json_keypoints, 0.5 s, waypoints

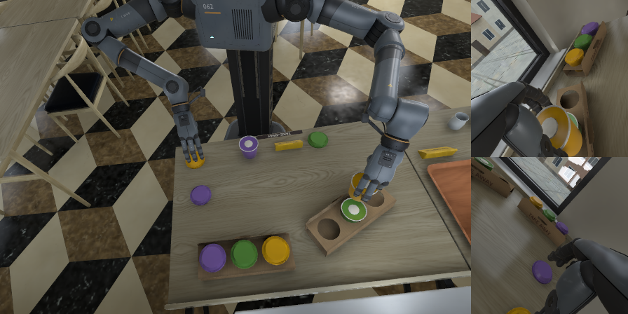R 486 -68 133, 13 2 -99, 87 48 12, 96, tips 16 -13 122, 29 105 124, 6 107 125, -18 107 121. L 549 504 174, 2 -1 -100, -97 24 -2, 68, tips 17 -5 124, 27 -89 125, 6 -90 124, -13 -42 56. Base. Camera 956 296 881, -50 -23 -83, -25 96 -11
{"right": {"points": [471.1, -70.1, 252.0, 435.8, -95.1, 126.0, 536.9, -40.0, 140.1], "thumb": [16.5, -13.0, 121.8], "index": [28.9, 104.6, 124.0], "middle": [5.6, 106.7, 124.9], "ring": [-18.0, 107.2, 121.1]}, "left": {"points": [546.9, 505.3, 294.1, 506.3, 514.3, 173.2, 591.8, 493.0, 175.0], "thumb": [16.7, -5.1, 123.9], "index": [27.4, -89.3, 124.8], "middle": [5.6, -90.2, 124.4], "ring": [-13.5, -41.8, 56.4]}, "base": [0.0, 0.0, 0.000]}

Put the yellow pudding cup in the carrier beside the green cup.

{"right": {"points": [471.0, -70.4, 252.0, 435.7, -95.4, 126.0, 536.7, -40.4, 140.1], "thumb": [16.6, -13.0, 121.8], "index": [29.5, 106.4, 123.8], "ring": [-18.4, 106.5, 121.2]}, "left": {"points": [520.9, 568.9, 259.8, 487.2, 573.0, 139.0, 559.7, 563.1, 140.6], "thumb": [17.6, -18.3, 123.9], "index": [27.5, -83.3, 125.0], "middle": [5.6, -82.9, 123.8], "ring": [-13.3, -41.9, 56.4]}}
